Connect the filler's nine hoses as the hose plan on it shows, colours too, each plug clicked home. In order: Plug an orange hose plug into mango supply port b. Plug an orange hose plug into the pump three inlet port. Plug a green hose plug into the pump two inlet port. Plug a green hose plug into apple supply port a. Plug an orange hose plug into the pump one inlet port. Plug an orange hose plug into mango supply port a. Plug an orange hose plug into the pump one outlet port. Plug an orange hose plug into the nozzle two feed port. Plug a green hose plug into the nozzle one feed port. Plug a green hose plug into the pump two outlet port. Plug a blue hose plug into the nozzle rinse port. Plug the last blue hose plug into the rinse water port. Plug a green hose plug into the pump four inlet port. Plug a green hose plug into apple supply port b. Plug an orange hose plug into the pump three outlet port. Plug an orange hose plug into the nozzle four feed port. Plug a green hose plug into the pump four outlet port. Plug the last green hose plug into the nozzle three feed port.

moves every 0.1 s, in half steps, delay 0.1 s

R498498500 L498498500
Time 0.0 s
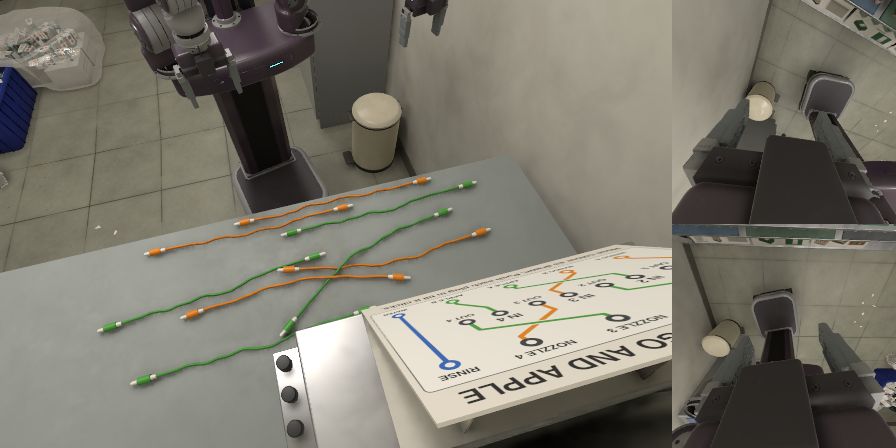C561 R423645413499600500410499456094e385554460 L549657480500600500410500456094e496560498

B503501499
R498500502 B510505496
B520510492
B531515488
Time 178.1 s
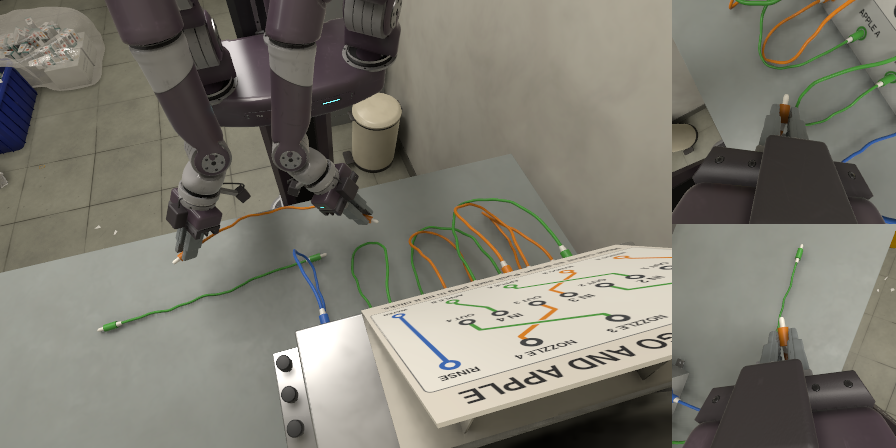C561 R420661320461581457426499567014e437548368 L509669342558579480454512412014e488561381

R582458461500468498500 L531474450505538495500
R582456461500468500500 L531474450505538495500
R582456461500468500500 L531476450505538497500
R581456463498468498500 L531474450505538497500
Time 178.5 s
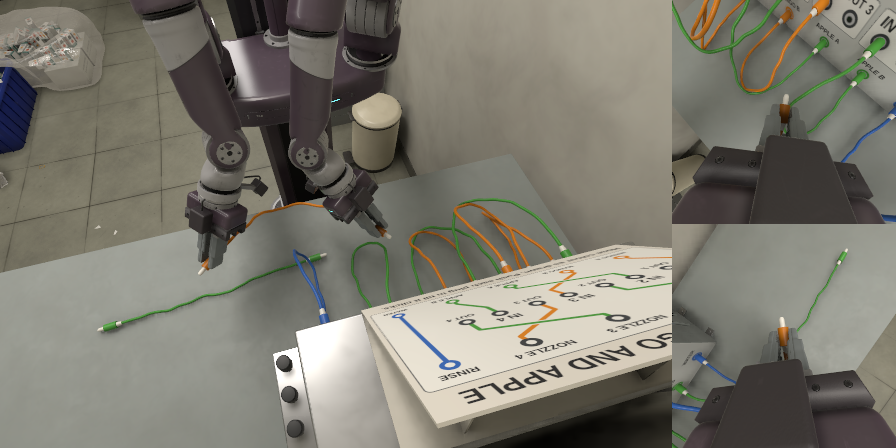C561 R437652311472582450412499548014e440545373 L515664332554578469433517428014e495558381

R581458465498468498500 L529474450505538497500
R581458463500468500500 L528476452505538497500
R579458465500468500500 L528478452505538497500
R568462469500472498500 L531492450505536497500
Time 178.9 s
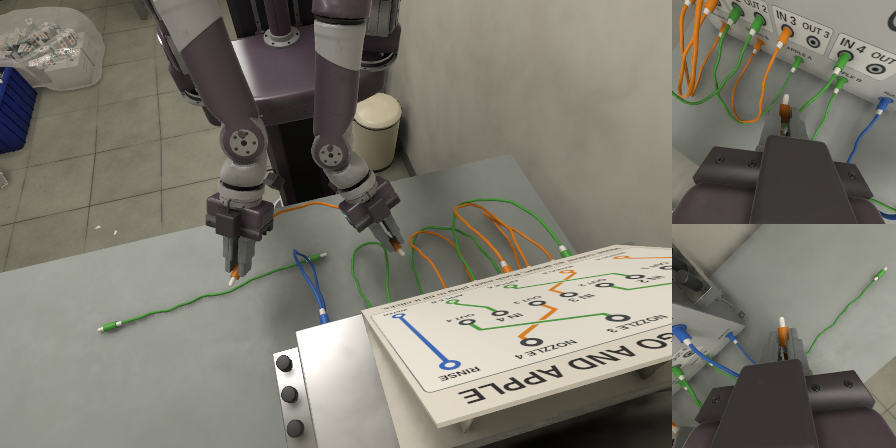C561 R454644303484582445404499527014e443543375 L521659321545579458416521450014e503556382

R553470476498478498500 L531512450505534497500
R531482487498488500500 L528536454502528498500
R511492496 L525550458502524498500
L521540461500516500500
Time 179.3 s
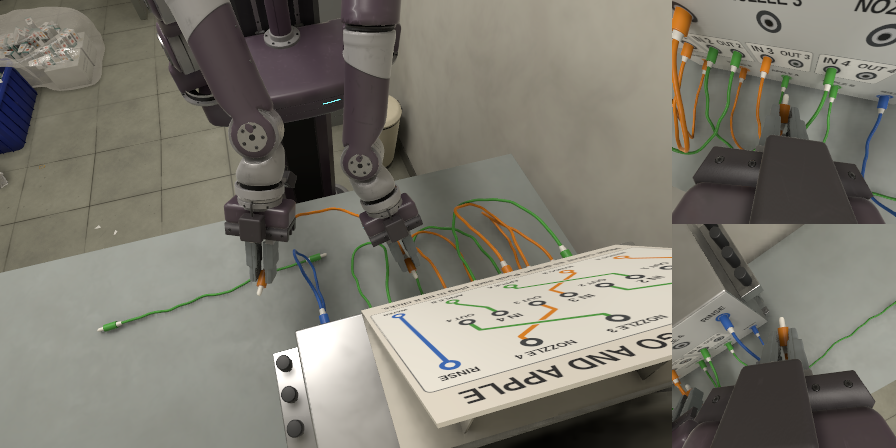C561 R463639299491582443401500515014e444543375 L527664311537579452408524470014e509562376

L514522466500508500500
L508508479
L502502490
hold
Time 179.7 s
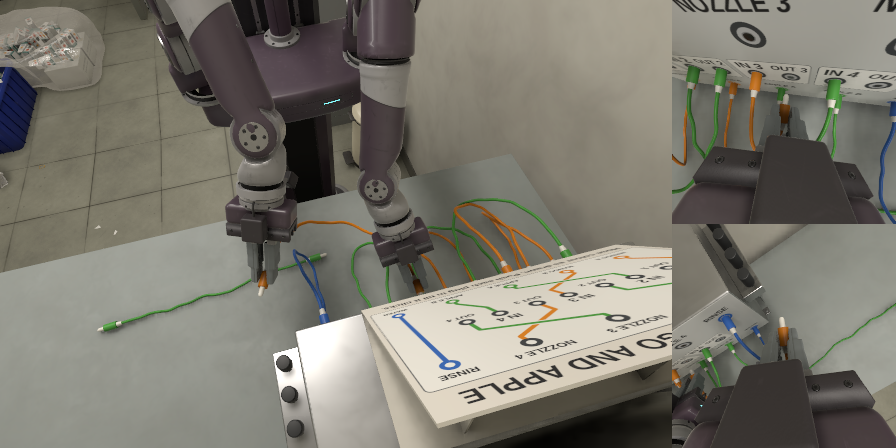C561 R463639299491582443401500515014e444543375 L530668304534580450406525476014e511566373

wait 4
L500498502
hold
hold
R498498502
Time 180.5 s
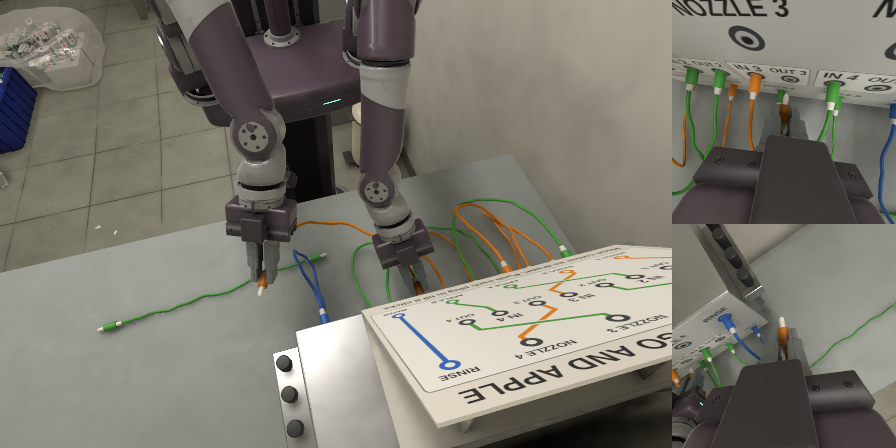C561 R463639299491582443401500515014e444543375 L530668304534580450406525475014e511566372

hold
hold
hold
L502498488
L504496476
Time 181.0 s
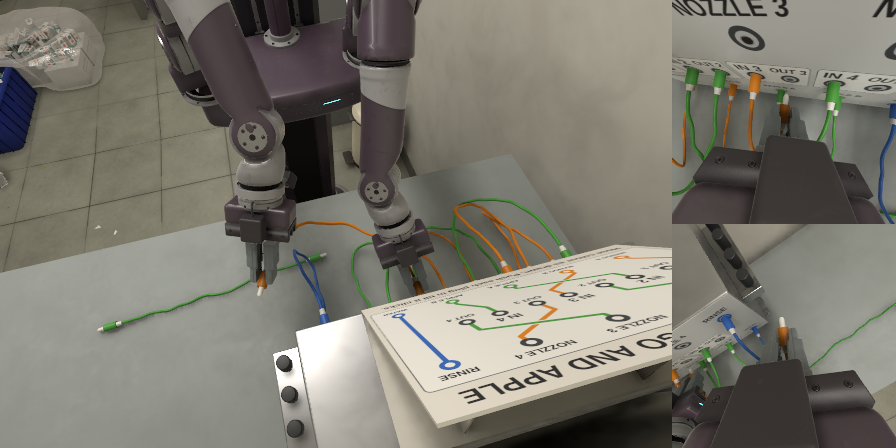C561 R463639299491582443401500515014e444543375 L530668304534580450406525475014e511566372

L504496474500502500500
L506496479
L505496481498500500500
L505498483
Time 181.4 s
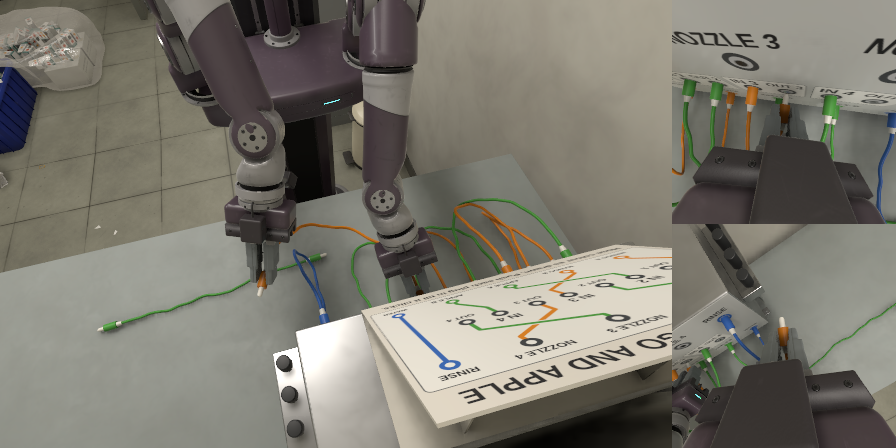C561 R463639299491582443401500515014e444543375 L531668298534580450406525476014e512568370

L505498483496500499500
L508498477
L509496473494500499500
L509496473
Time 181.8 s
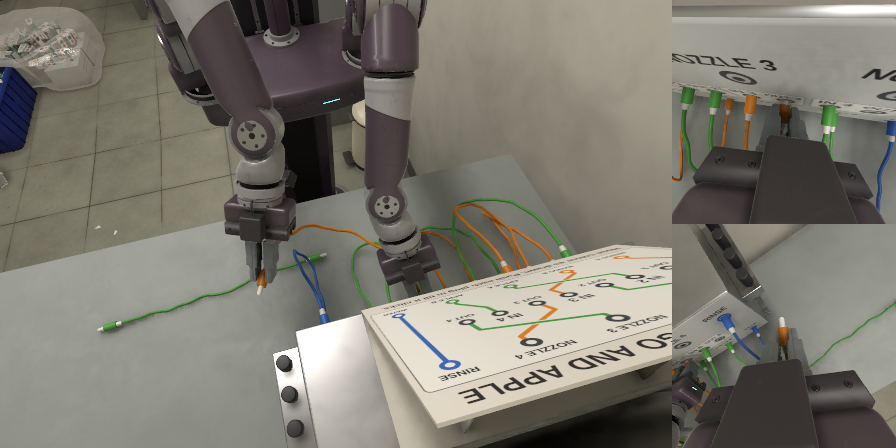C561 R463639299491582443401500515014e444543375 L532668296534579450406525476014e513570369

L506494475
L505492481498500500500
L505492481500502500500
L505490483
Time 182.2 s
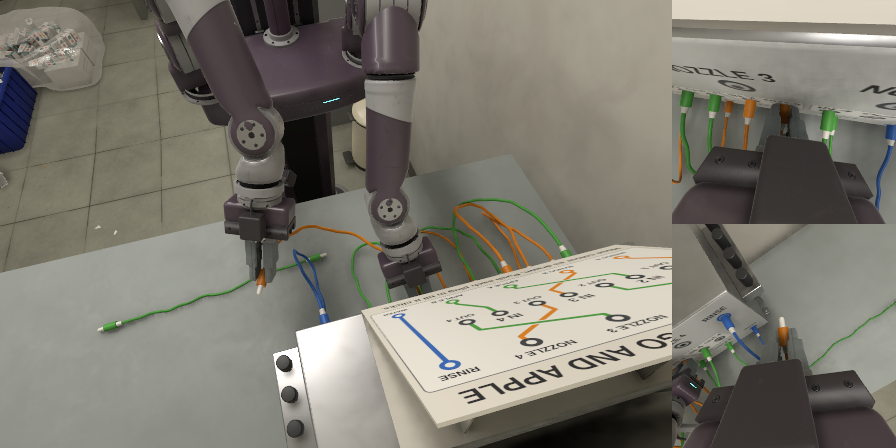C561 R463639299491582443401500515014e444543375 L532668295533580451406524476014e513570368

L504492487
L503494492
L500496498
L499498504
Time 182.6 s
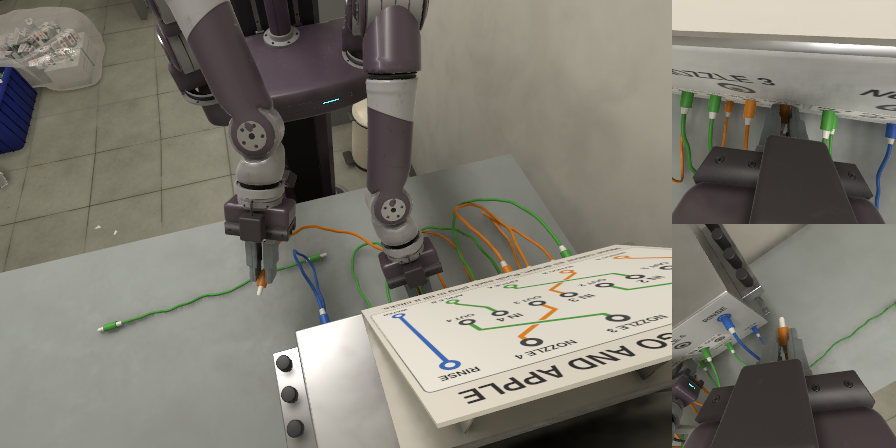C561 R463639299491582443401500515014e444543375 L532668295533580450406524476014e513570369

hold
L499498504
hold
hold
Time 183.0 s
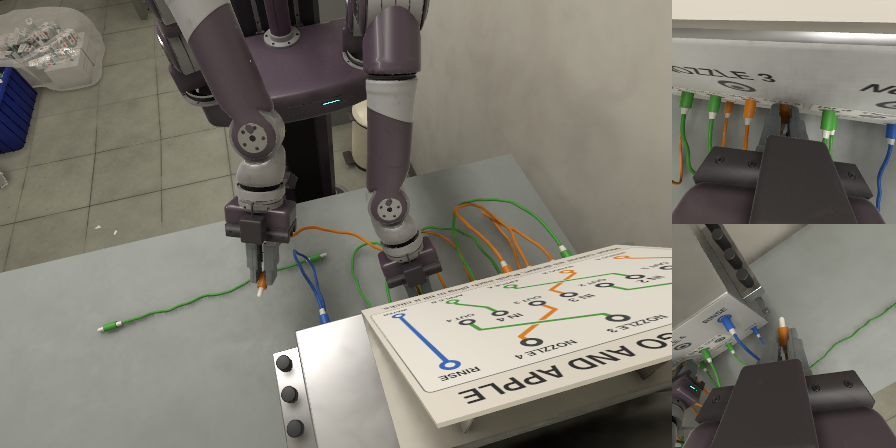C561 R463639299491582443401500515014e444543375 L532668295533579449406524476014e513570369

hold
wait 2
L499498506
L497498508
hold
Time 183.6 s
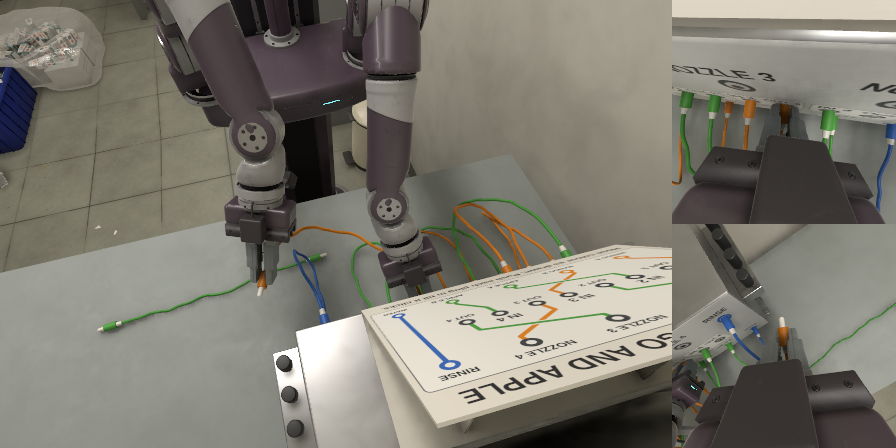C561 R463639299491582443401500515014e444543375 L532668295534579449406525476014e513570369

R499498504
hold
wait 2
L497498508502500500511
hold
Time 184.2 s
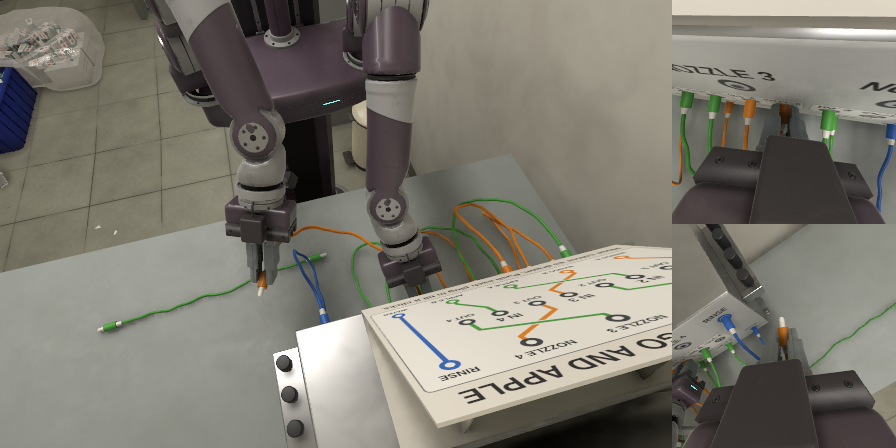C561 R463639299491582443401500515014e444543375 L532668295534579449406525476019e513569369

L499496504
hold
L502498502
L499496504
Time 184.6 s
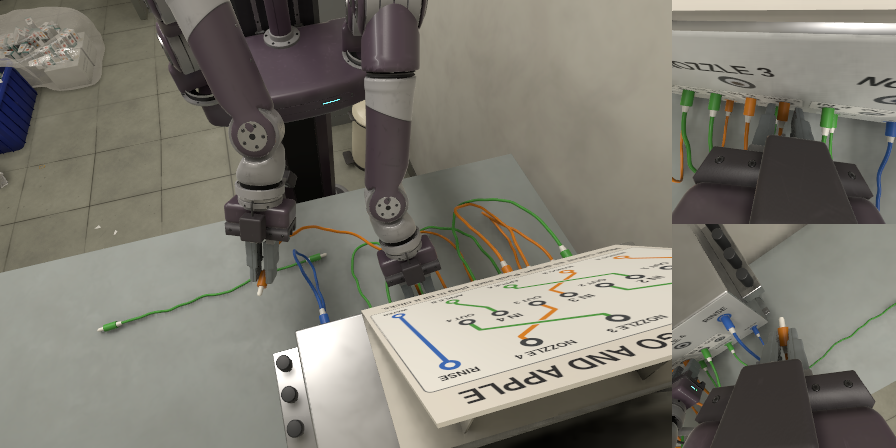C561 R463639299491582443401500515014e444543375 L532668295534579449406525476025e513569369

L494484513500498500500
L486466524498496500500
L483446538498492502500
L487432555497486504500
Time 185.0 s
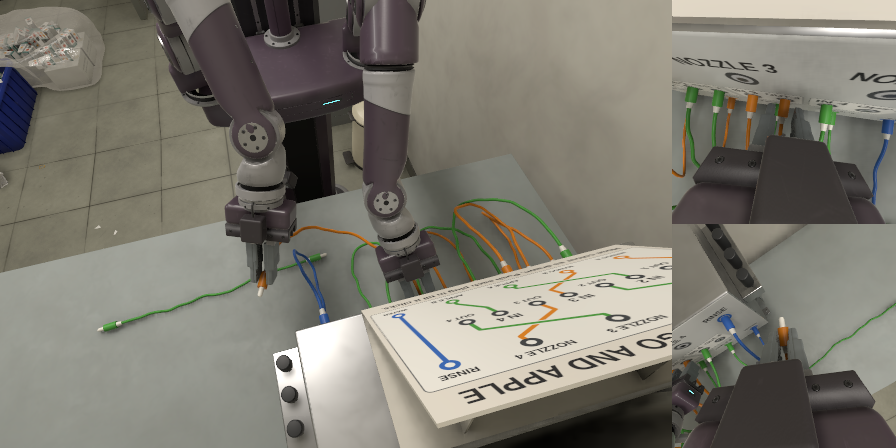C561 R463639299491582443401500515014e444543375 L530664298534579449406524475025e511563373

L509434568497478506500
L542452578495472505500
R513498506500496502500 L570468581495466507500
R535500510501492504500 L580474580495464507500
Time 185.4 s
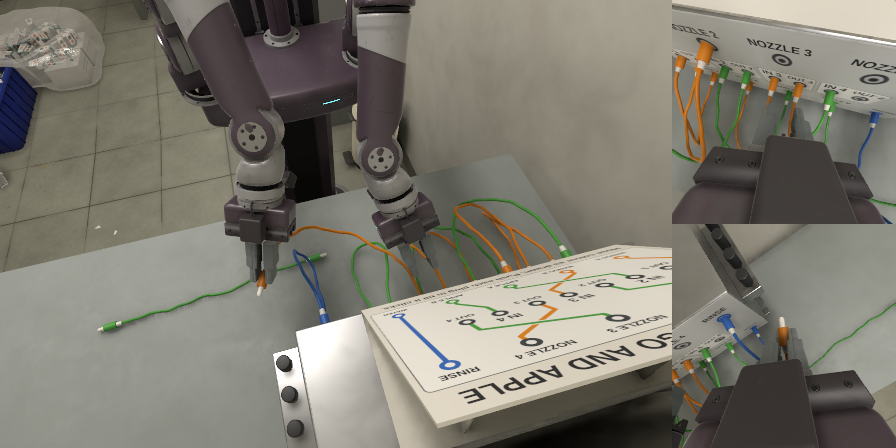C561 R463639299491582443401500515014e444543375 L534652312539579453411520459025e513552384

R560500516501486508500 L582476581495464507500
R581498522500482510500 L579476582495464507500
R597498525498478512500 L579476582495462507500
R601498525498476514500 L577476582495464507500
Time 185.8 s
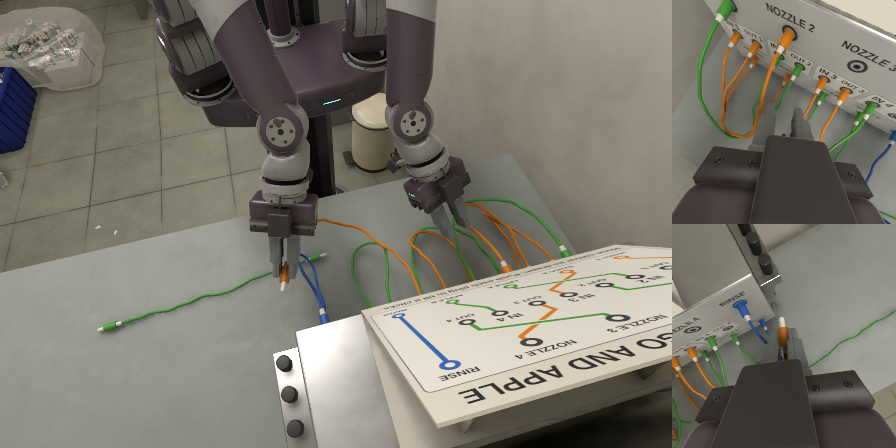C561 R477639302492581442400493504014e452546377 L551647328545579460423512437025e520545393

R601500525500476514500 L578476580495464507500
R601500525500476512500 L578476580495464507500
R598506521500476512500 L578476580495462507500
R589514513500478512500 L576476580495464505500
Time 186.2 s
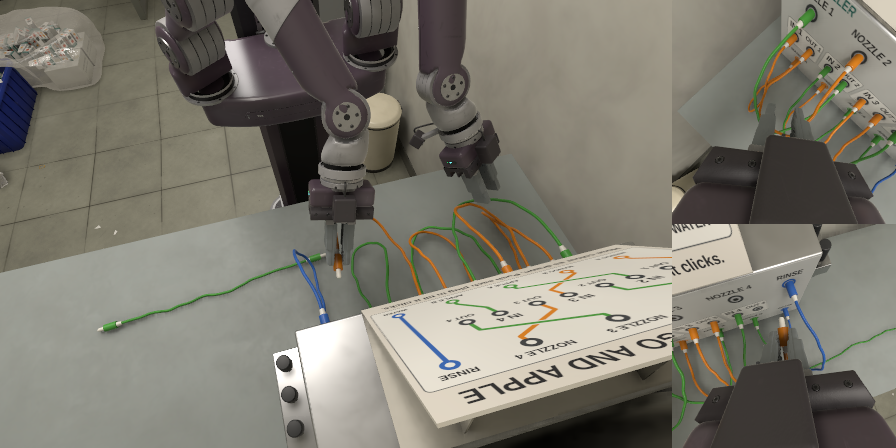C561 R498640307493580441402483488014e463551378 L567642345550581468441505420025e525540403

R563528497498482510500 L565478570495468505500
R526544476499486506500 L550484555497476504500
R502546462500492502500 L529488535500484502500
R497530459498496500500 L509492516500492500500
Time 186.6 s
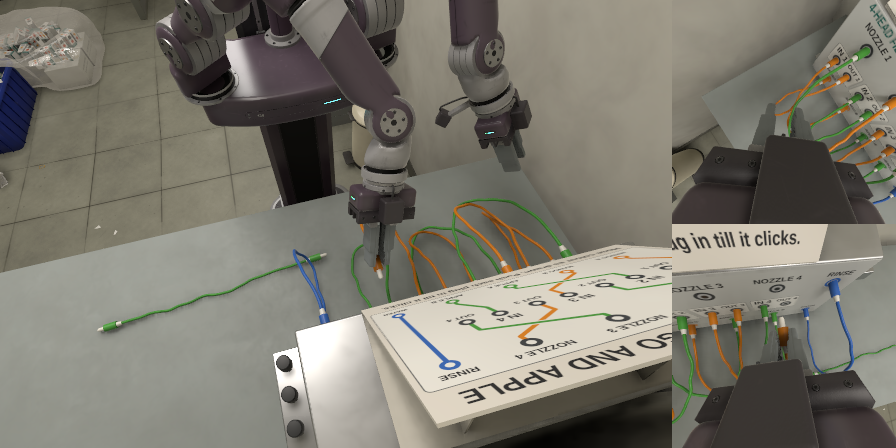C561 R509647305494580440406475477014e470560374 L579639357552582475457500410025e528537409

R499512467498498500500 L501496506
R499502482
R499498494
hold
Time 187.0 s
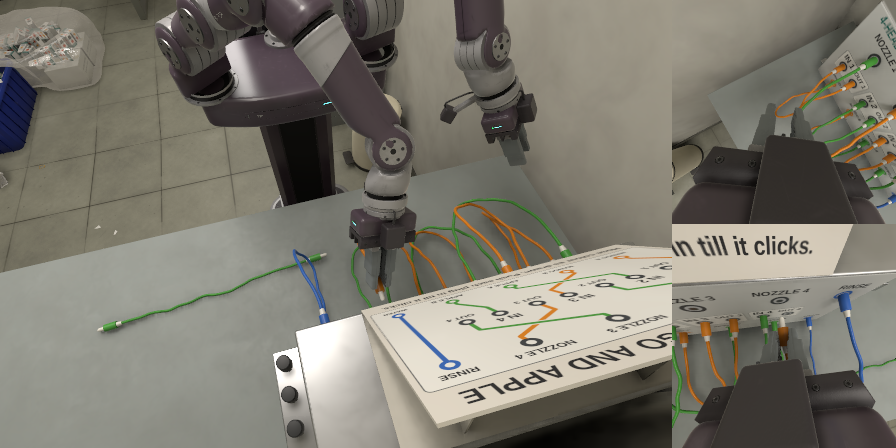C561 R510650299495579439406475475014e471563371 L580638358552582477459500409025e528537410

hold
hold
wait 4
R496498501 L496498499
hold
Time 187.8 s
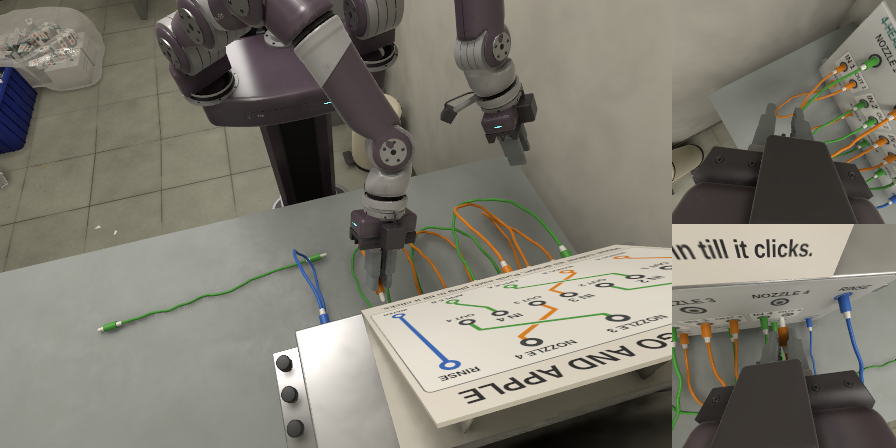C561 R510650299495579439406475475014e470563371 L580638358552582477459500409025e528537410

hold
hold
hold
R500498488502500500500
R502498476
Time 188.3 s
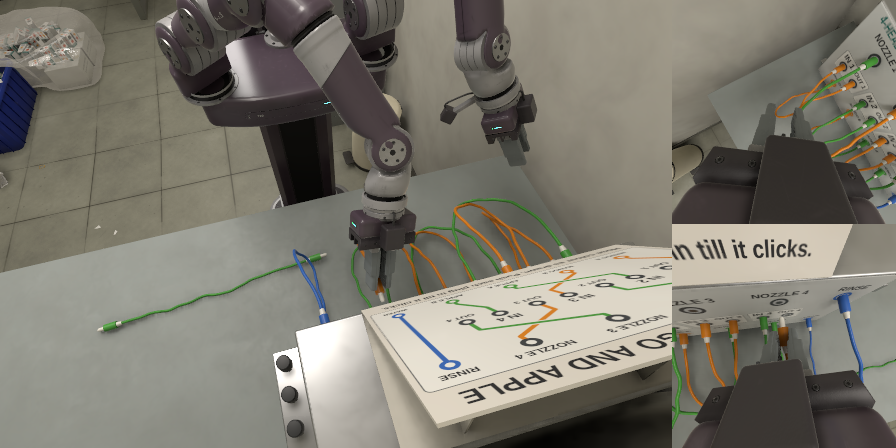C561 R510650299495579439406475475014e470563371 L580639358552582477459500409025e528537410

R502498474
R502498478
R501496480
R503496482
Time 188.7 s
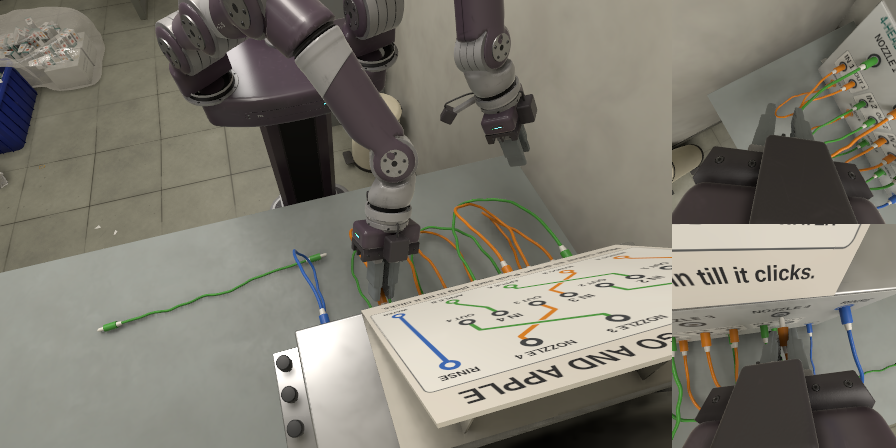C561 R511650294494580440406475475014e471567368 L580639358552582477459500409025e528537410

R503496480498500500500
R504496474496500499500
R505496472494498497500
R505494470492498497500
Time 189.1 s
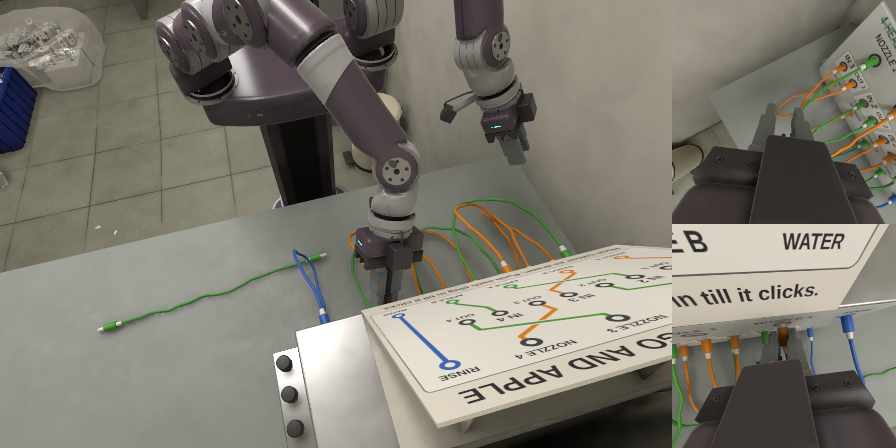C561 R512650291494580441406475475014e471570366 L580638359552582476459500409025e528538409

R502494476
R502492478498500500500
R502490478
R501490480498498500500
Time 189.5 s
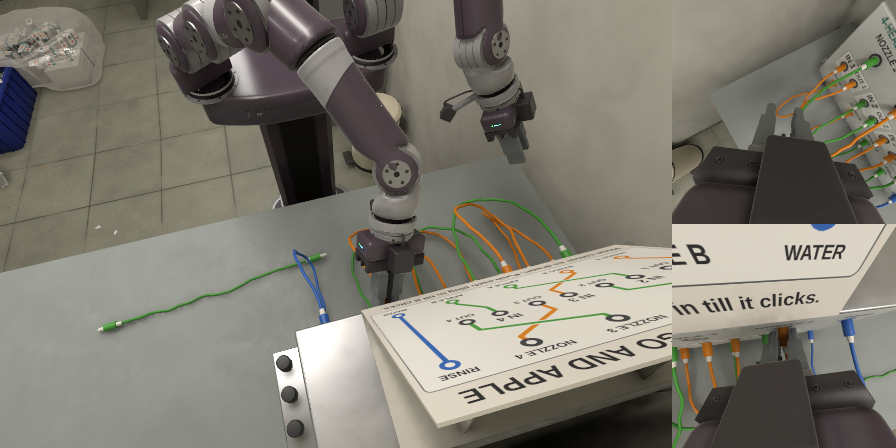C561 R512650290494581442406475475014e472570365 L580638359552582476459500409025e528538409

R501492484
R499494492
R498496498
R496498501
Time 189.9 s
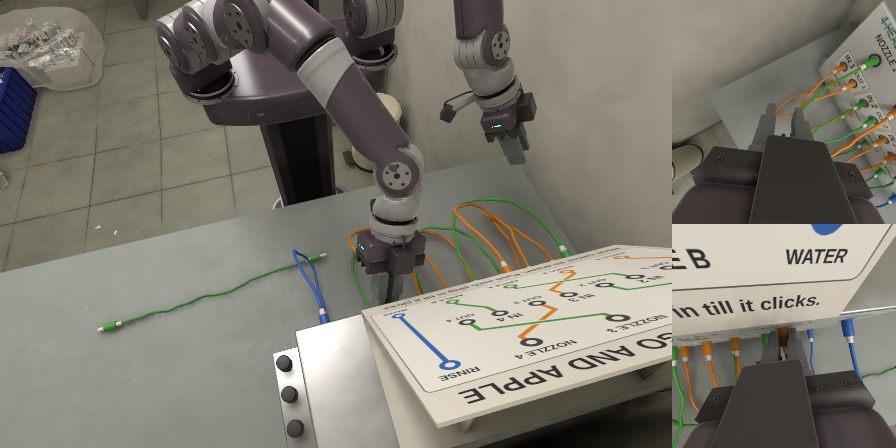C561 R512650290494581442407475475014e471569366 L580638358552582477459500409025e528537409

R495498503
hold
hold
R496498501500500500511
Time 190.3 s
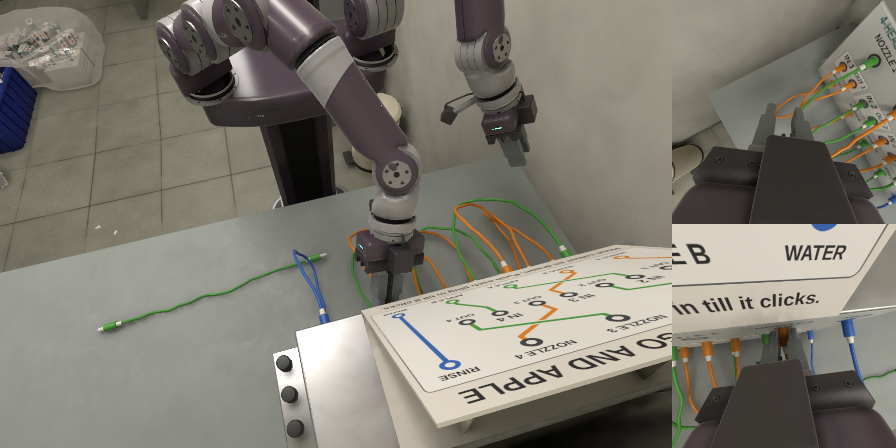C561 R512650290495580441407475474014e471569366 L580639358552582477459500409025e528537409

hold
hold
hold
R499498504
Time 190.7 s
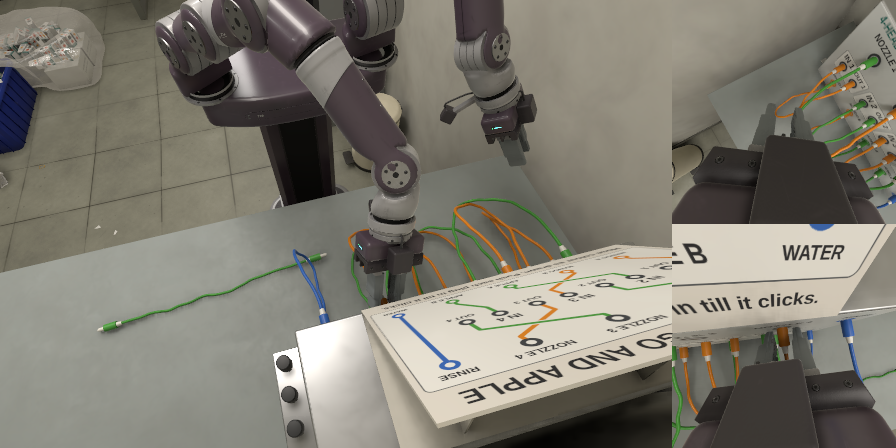C561 R512650290495580441407475474025e471569366 L580638358552582477459500409025e528537410

R499496504
R499490508
R499474520498504498500
R496456536498506498500
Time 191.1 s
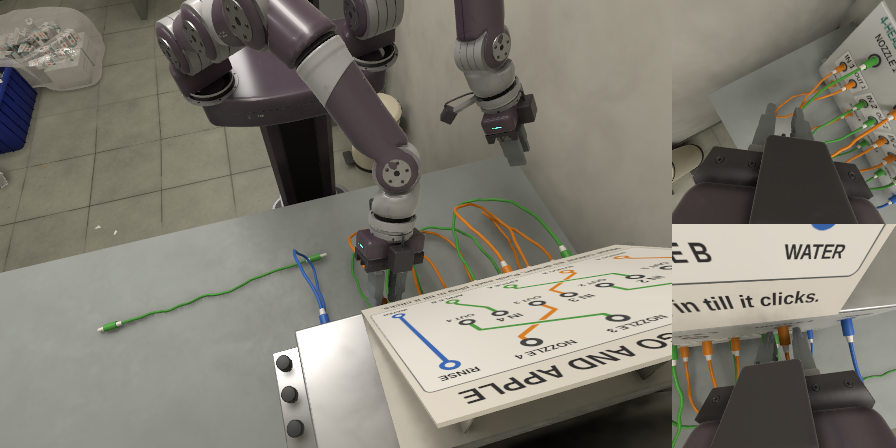C561 R512649291495580441407475475025e471567368 L580639358552582477459500409025e528537410

R484444556498514498500
R466446569498520498500 L493498503
R439474571499528496500 L475504506500494500500
R412508566499536496500 L450512508500488500500
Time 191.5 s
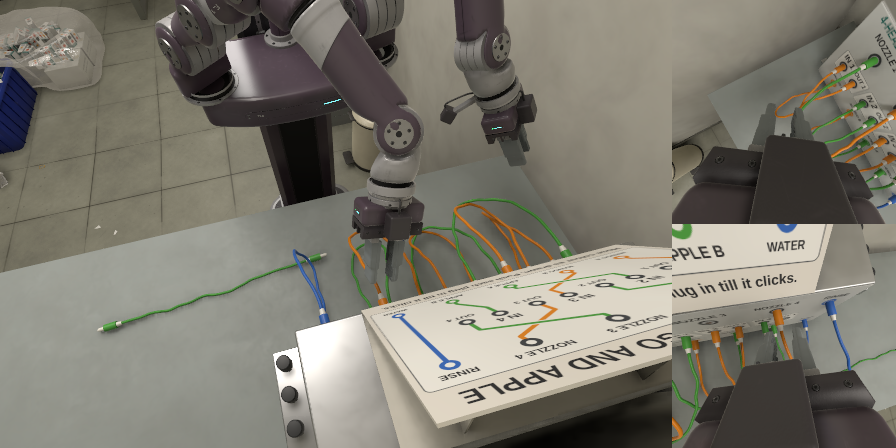C561 R508638303490579440404477485025e467555376 L579639358552582477460500408025e528537409

R397528556499540496500 L425522512500482500500
R393532547499540494500 L408528515500478500500
R389532532497540493500 L400532518500476500500
R388532518497540495500 L395532519500476500500
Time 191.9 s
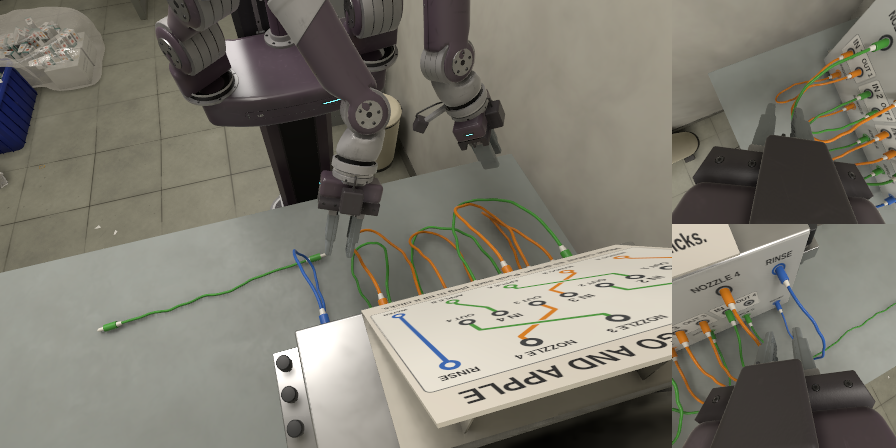C561 R488644313478579443402482512025e461550379 L564644361555582484473500404025e520539405

R387534499499538496500 L395534519500476500500
R385534487499538496500 L395534519500474502500
R384534480497538495500 L396536517500474502500
R388532479497538495500 L396534517500474502500
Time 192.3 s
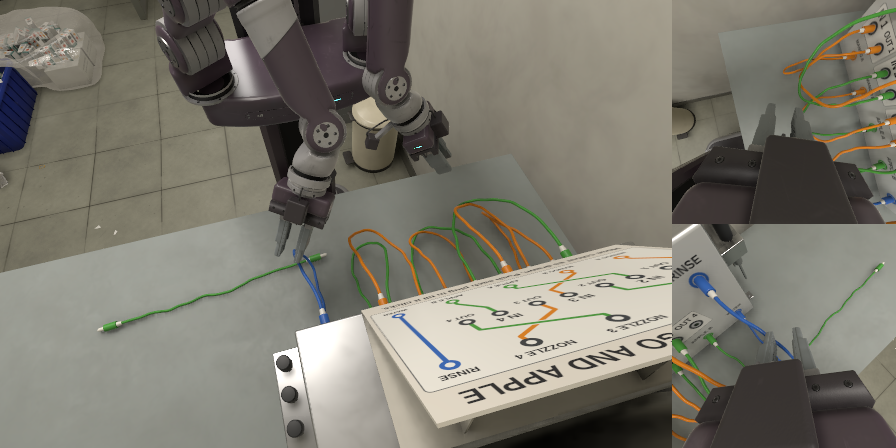C561 R465651312466579448409486538025e455551373 L542651364558581494491500400025e509543397

R388530479497538493500 L397534519500476502500
R388530479495538495500 L397536519500476502500
R388532479495538495500 L404542518502476502500
R392534480497538495500 L416548516502476502500
